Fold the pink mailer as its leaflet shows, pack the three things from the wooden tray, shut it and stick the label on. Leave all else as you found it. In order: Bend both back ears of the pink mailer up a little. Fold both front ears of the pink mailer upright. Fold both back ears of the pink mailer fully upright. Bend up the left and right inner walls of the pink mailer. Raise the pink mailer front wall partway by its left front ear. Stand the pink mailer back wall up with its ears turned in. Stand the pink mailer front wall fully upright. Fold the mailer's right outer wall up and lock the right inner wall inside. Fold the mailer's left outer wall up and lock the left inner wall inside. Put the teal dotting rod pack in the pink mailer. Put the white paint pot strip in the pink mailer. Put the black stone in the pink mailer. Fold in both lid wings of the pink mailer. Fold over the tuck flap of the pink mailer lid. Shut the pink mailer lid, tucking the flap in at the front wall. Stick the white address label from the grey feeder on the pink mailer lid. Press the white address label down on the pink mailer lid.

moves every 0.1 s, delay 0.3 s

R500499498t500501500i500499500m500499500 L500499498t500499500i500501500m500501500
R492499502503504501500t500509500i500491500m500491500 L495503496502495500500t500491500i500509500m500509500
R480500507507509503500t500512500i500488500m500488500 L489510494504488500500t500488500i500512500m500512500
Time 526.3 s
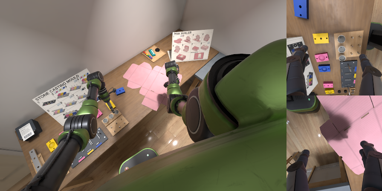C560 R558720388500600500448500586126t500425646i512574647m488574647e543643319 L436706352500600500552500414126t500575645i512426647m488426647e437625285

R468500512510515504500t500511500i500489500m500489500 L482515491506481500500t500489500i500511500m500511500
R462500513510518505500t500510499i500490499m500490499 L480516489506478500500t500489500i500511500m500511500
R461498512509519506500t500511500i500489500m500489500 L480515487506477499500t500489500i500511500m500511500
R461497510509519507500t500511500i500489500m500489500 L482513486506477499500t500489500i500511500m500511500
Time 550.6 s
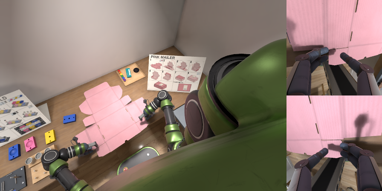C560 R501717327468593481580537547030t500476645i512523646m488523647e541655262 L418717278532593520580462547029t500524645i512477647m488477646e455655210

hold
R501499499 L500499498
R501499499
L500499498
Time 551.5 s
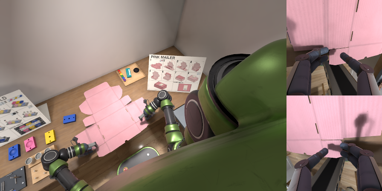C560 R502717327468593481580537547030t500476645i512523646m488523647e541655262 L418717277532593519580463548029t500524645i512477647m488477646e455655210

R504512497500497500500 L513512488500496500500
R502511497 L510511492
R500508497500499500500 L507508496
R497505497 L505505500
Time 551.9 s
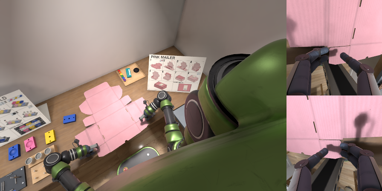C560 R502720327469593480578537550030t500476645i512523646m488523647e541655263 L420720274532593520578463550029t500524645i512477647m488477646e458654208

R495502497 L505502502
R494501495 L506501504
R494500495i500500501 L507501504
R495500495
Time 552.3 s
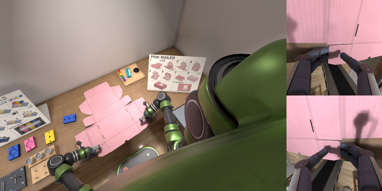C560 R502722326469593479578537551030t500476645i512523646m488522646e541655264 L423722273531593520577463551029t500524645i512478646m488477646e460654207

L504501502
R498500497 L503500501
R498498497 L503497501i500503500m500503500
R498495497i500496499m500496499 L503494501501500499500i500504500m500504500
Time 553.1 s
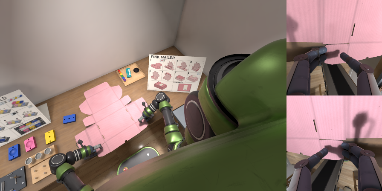C560 R500721325469593480578537551034t500476645i512527648m488527647e542655262 L425721275531593520577463551034t500524645i512473648m488473647e461653205

R488471490i500491498m500491498 L513472507i500509498
R482470486i500490498m500490498 L519470512i500510498m500510498
R476473483 L525473515i500511497m500511497
R472480480i500489498m500489498 L529479518i500511497
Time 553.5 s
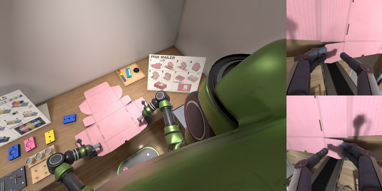C560 R499714324470593480578536551034t500476645i512527648m488527647e542654261 L426715275530593520578463551034t500524645i512473648m488473648e462653204

R468486477 L532486521i500510498m500510498
R467495476i500495499 L534494522m500505500
R467501476m500500501 L534500522i500500501m500501501
R469509478i500503501m500503501 L532509520i500497502m500497502
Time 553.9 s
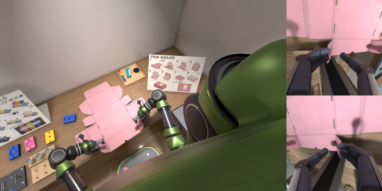C560 R491705320470593481578536551026t500476645i512518645m488518645e544654258 L433705281530593520578464551025t500524645i512482645m488482644e463652200

R472517480i500505502m500505502 L529517518i500495502m500495502
R478526484i500507502m500507502 L523526514i500494502m500493502
R483533487500500501500i500509503m500509503 L518533511i500491503m500491503
R488537491i500509502m500510502 L513537508i500491502m500490503
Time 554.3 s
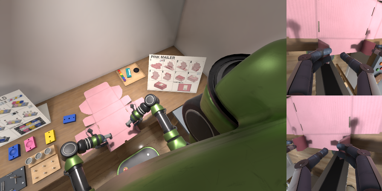C560 R480705312469593480578537551022t500476645i512514644m488514644e549653255 L444705288531593520578463551021t500524645i512486644m488486644e460652195

R491535493i500504501m500507502 L510535506i500494501m500495501
R495525496m500506501 L506525503i500497500
R498513497 L503513501i500499500
hold
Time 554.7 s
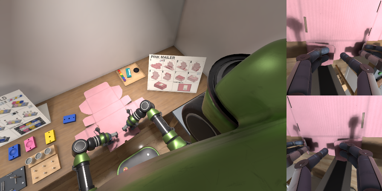C560 R474716308469593479577537551029t500476645i512522647m488522647e551653257 L450716292531593520577463551028t500524645i512478647m488478647e456652195

Li500499501m500497501
hold
R500501500m500505502 L500501499
R506485505i500502501 L493485496i500498502m500496502
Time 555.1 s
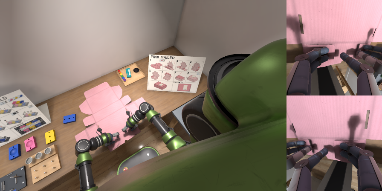C560 R473720308469593480578537551030t500476645i512522646m488522646e550653259 L451720293531593521578463551028t500524645i512478646m488479646e455653197

R510468513 L484467495m500495502
R507458528 L471457504
R500461540 L463460516m500499500
R492471551i500499500m500498500 L455472527i500501499m500502499
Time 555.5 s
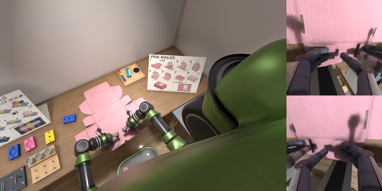C560 R475718308469593480578537551031t500476645i512523647m488525647e551653258 L450718292531593521577463551030t500524645i512477647m488477647e455652196

R489481558m500496499 L450482532
R493492562 L445493529
R500500563 L442499524
R506504562 L441504518
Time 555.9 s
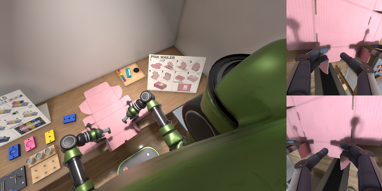C560 R474705322468593480577538551032t500476645i512523647m488526648e545655264 L437705297531593521577462551031t500524645i512477647m488475647e454654203

R508506561 L440506516
R506510561 L441510518
R503514561 L442514521
R498518561 L445518525
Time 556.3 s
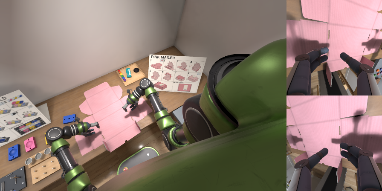C560 R475705343468593479577538551030t500476645i512523647m488523647e537655281 L418705305532592521577462551030t500524645i512477646m488476646e445655218

R495518556 L450519526
R496513539 L466513519
L483506509
hold
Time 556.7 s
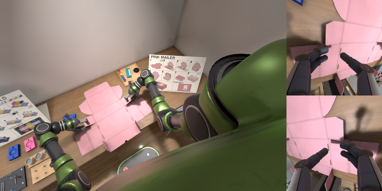C560 R475710364468592479577538551030t500476645i512523647m488523647e532651301 L398710313532592521577462551030t500524645i512477646m488476646e430653231

hold
hold
R495506497 L504506503
R490512496 L506512507
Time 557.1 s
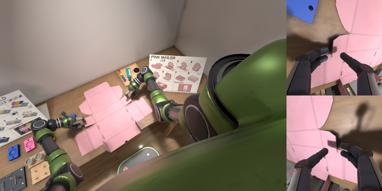C560 R475713371469593479577538551030t500476645i512523647m488523647e530646311 L392713316532593521577462551030t500524645i512477646m488476646e422650238

R489511494 L509511508
R491505493 L509505507
R493500493 L509500505
R494499493 L508498503
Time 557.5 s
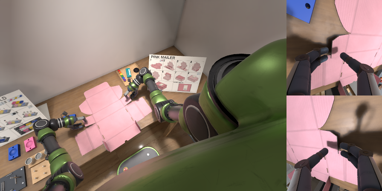C560 R472715371469593479577537551030t500476645i512523647m488523647e529646312 L393715318531593521577462551030t500524645i512477646m488476646e422649239

hold
R497499497 L504499501
R497497497 L503498501m500503500
R497495497m500496499 L504496501i500503500
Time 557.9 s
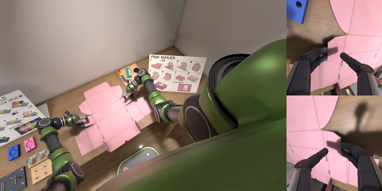C560 R470716369469593480578537551032t500476645i512525647m488525647e528647311 L395716320531593521577463551031t500524645i512475647m488475647e423649239

R496492496i500496499m500495499 L505493501i500504500m500505500
R495490495i500495499 L507490502i500505500
R490484492m500494499 L512484506m500506499
R485479488i500495499 L517479510i500505499
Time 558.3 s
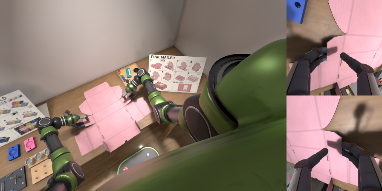C560 R469715369469593480578537551033t500476645i512526647m488526647e528647310 L395715320531593521577463551033t500524645i512474647m488474647e423650239

R479478484i500495499m500494499 L523478513i500505499m500505499
R475480482 L526480515m500504499
R473484481m500497500 L528484517
R472489480 L529488518
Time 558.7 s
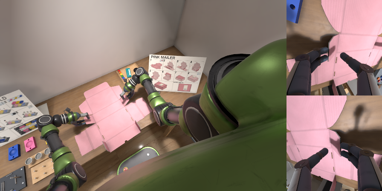C560 R466709367469593480578537551030t500476645i512523646m488523646e528648308 L399709323531593521577463551029t500524645i512477647m488478647e425650239

R471496479i500501500m500499500 L529495518i500501500m500501500
R472503480i500502501m500500501 L529503518
R474512482m500501500 L527512517i500499500m500498501
R477519484i500502501m500502501 L524519515
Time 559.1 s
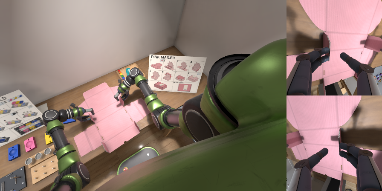C560 R457704360469593480578537551027t500476645i512520646m488520646e526649304 L409704328531593520577463551027t500524645i512479646m488480646e429651239

R482525487i500501500m500502500 L519525512
R486530490 L514529509i500499500m500498500
R490533492m500502500 L511532506i500499500
R492532493 L508532504i500499500
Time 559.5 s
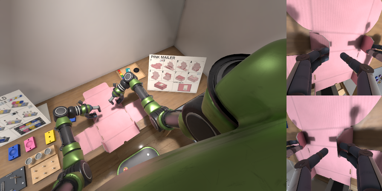C560 R448708355469593479577537551029t500476645i512522647m488521647e523649302 L417709334531593521577463551028t500524645i512479646m488478647e431651240

R496523495 L506523502i500499500m500498500
Rm500502500
L502505499i500498501
Ri500502501m500503501 Li500497501
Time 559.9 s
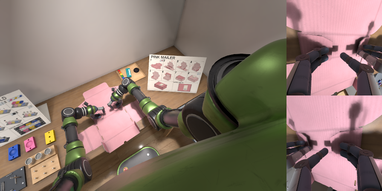C560 R444719352469593479577537551030t500476645i512522646m488522646e521648303 L421719337531593521577462551028t500524645i512478646m488478646e431650243

Ri500503501 Li500497502m500496502
R501500499i500503502m500504502 L501501498i500496502m500495502
R509483502i500504502 L495484493
R519465504m500505502 L490466484i500495502m500494502
R532455494i500503501m500502501 L494456468i500497501m500497501
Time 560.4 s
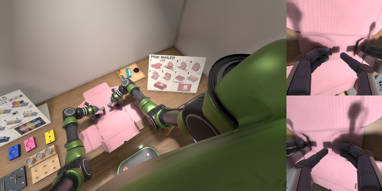C560 R443720353469593480578537551028t500476645i512521645m488521645e520648305 L421720338531593521577463551027t500524645i512480645m488479645e430650245

R542459479i500500499m500499500 L503460453i500499500m500501500
R552471472i500499499 L506472441i500501499
R557482476m500498499 L499482437
R561495492i500499500 L483494440m500502500
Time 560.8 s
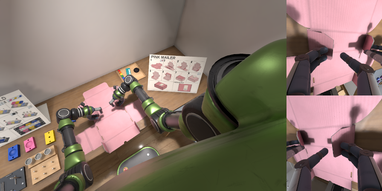C560 R451710351469593480577537551032t500476645i512525647m488525647e525650299 L419710330531593521577462551032t500524645i512475647m488474647e433651238

R562504508 L468503446
R563509519 L458509449
R564510522 L455511450
R564511522 L455512450
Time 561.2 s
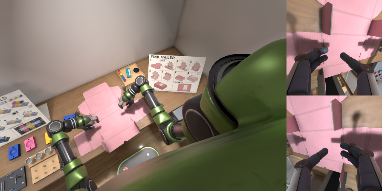C560 R469704347468593480577538551030t500476645i512523647m488523647e534654288 L416704312531593522577462551030t500524645i512477646m488476647e439655225

R563514522 L455515451
R558523523 L456523456
R550530523 L459530463
R533525517 L471525476
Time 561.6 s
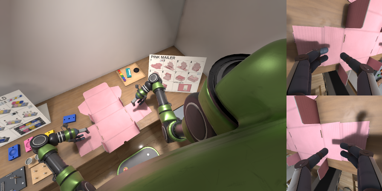C560 R491708353468592480577538551030t500476645i512523647m488523646e537654288 L402708294532592522577462551030t500524645i512477646m488477647e440655221

R517514509 L484514488
hold
hold
hold
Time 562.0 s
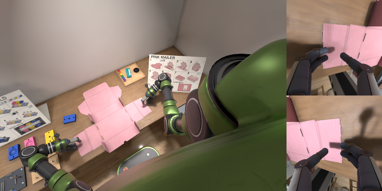C560 R506717360468592479577538551030t500476645i512523647m488523646e540653296 L389717283532592521577462551030t500524645i512477646m488477647e433654223

R496507497 L498507496
R493514496 L496514495
R492516496 L497516496
R494512496 L500512499
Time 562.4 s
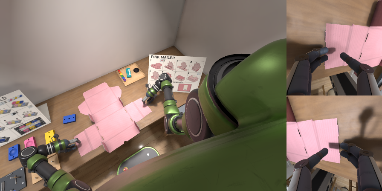C560 R507717361468593480577538551030t500476645i512523647m488523646e540652297 L388717283531593521577462551030t500524645i512477646m488477647e432654223

R495506496 L503506501
R496502495 L505502502
R495501494 L507501503i500500501m500499500
R494501495 L507501504
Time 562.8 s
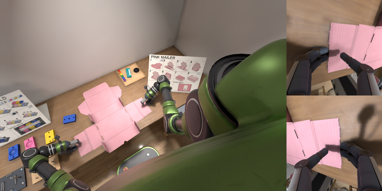C560 R504722359469593480577537551030t500476645i512523646m488523646e540652297 L388722282532593521577462551029t500524645i512477646m488478647e431654224

R495501496 L506501503m500499500
hold
R498499497 L503500501i500502500
R498497498 L503497501i500503500
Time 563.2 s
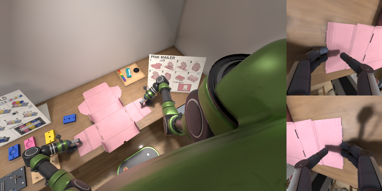C560 R502722359469593480578537551032t500476645i512524646m488524646e539653296 L389722283531593521577463551031t500524645i512476647m488476647e431654224

R498493498i500497500m500496500 L503493501m500503500
R498489497i500496500 L504489501i500504500
R497484496i500495499m500495500 L505484501i500505499m500504499
R496481495i500494499m500494499 L506481501i500506499m500505499
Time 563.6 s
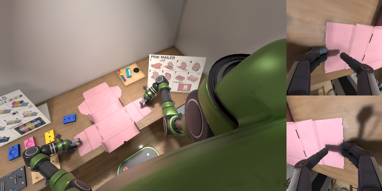C560 R502721358469593480578537551033t500476645i512526647m488526647e539653296 L389721283531593520577463551032t500524645i512474647m488475647e432654224

R495481494i500493499m500493499 L507481503i500507498m500506498
R493483493i500492498m500492498 L508483504i500508498m500508498
R492485493i500491498m500491498 L510485505i500509498
R491486492i500490498m500490498 L511486505i500510498m500509498
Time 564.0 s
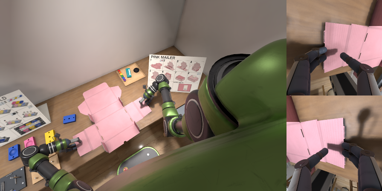C560 R502716358469593480578537551034t500476645i512527648m488527648e539653294 L390716284531593521577463551034t500524645i512473648m488473647e434654223

R490487491i500490497m500489498 L512487506m500510498
R489488491i500489497m500489498 L513489507i500511497
R488490490i500489497m500488497 L514490507i500512497m500511498
R487492489i500489497 L515492508
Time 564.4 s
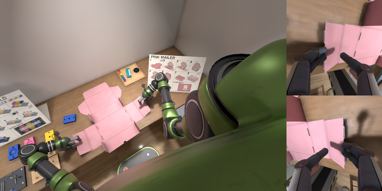C560 R499711357470593481578536551034t500476645i512527648m488527648e539654292 L392711285530593520578464552033t500524645i512473647m488473647e435655222

R486493489i500491498m500489498 L516493508m500510498
R485494488m500492499 L517494509m500507499
R481494486i500498500m500496500 L521494512m500503500
R477494483i500501501m500499501 L525494515i500501501m500499502
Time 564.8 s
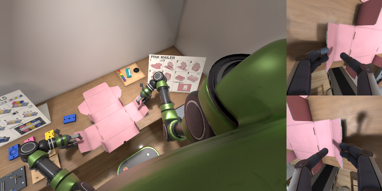C560 R496706355470593481578536551027t500476645i512519645m488520645e538654290 L395706288530593520578464552027t500524645i512480645m488480645e437655222

R474496480i500504502m500503502 L528496517i500498501m500496502
R473499480i500506503m500505503 L529499517i500496502m500494503
R473504480i500507503m500506503 L529505517i500494502m500493503
R475507482i500506501m500506501 L527508516i500494502m500492503
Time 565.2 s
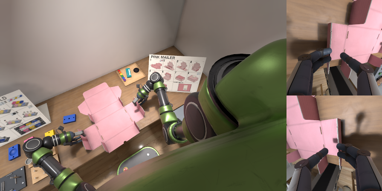C560 R490704350469593480578537551022t500476645i512514644m488514644e538654287 L401704292531593520578463551021t500524645i512485644m488486644e440655221

R483506487 L520508511i500493502m500492502
Rm500503500 Li500492502m500491502
R497501497m500502500 Li500492502m500490502
Li500492502m500490502
